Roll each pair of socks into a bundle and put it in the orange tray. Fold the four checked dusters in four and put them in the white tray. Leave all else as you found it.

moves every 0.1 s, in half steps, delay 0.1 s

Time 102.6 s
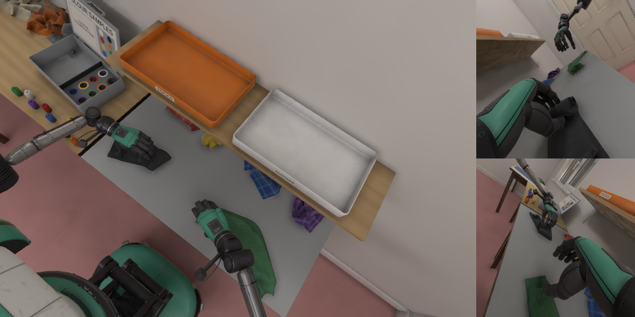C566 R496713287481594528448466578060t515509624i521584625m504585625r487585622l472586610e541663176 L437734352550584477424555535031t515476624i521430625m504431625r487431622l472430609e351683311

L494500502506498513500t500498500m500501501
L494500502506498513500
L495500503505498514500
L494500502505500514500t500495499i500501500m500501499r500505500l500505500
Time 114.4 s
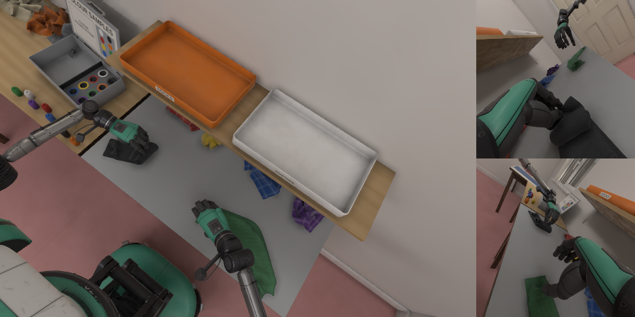C566 R496713287481594528448466578060t515509624i521584625m504585625r487585622l472586610e542663176 L435730356549585480423553536000t515460625i522445627m503448626r487453621l472451609e350683311

L482506505488484476500
L483506504491486480500e498528477
L488506504494490485500e502530479
L494504502e504518488
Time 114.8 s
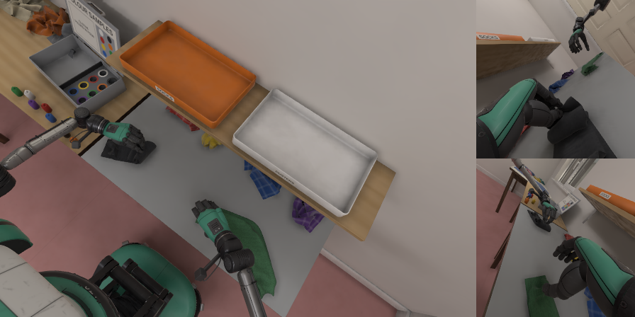C566 R496713287481594528448466578060t515509624i521584625m504585625r487585622l472586610e542663176 L432731357564574480430568522000t515460625i523445627m503447627r487453621l472451609e348687307

L497502500498498497500
L500498500499500498500
hold
hold
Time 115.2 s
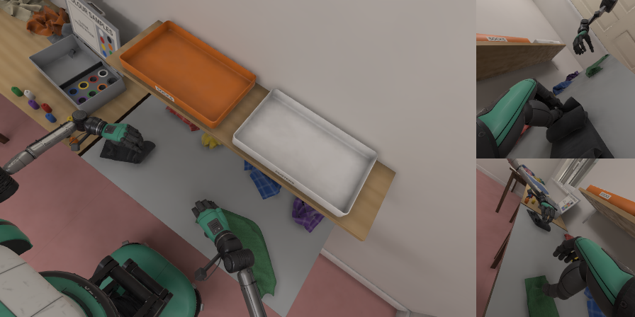C566 R496713287481594528448466578060t515509624i521584625m504585625r487585622l472586610e542663176 L431732358568571480432571519000t515460625i523445627m503447627r487453621l472451609e348690305

hold
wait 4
L494498502
L488496504502498499500
L482496505503498500500e491502491
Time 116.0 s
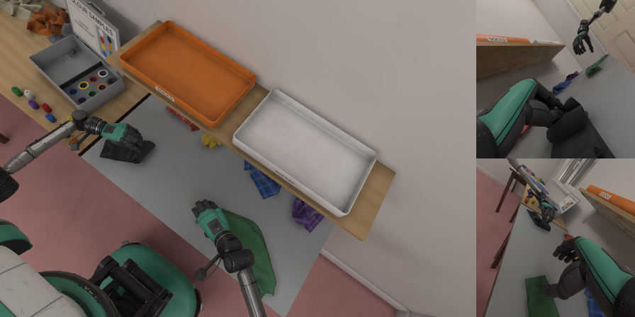C566 R496713287481594528448466578060t515509624i521584625m504585625r487585622l472586610e542663176 L431732358568571480432571519000t515460625i523445627m503447627r487453621l472451609e348690305

L477498506501498502500e491504491
L477502506501498504500e491500494
L477506506502498506500e490494497
L481508504502498506500
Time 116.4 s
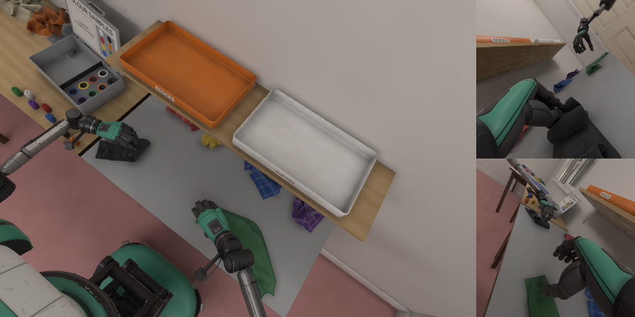C566 R496713287481594528448466578060t515509624i521584625m504585625r487585622l472586610e542663176 L426731359567572482431569519000t515460625i523445627m503447627r487453621l472451609e346690304

L485508503501498504500
hold
L498502501501500502500
L500500500
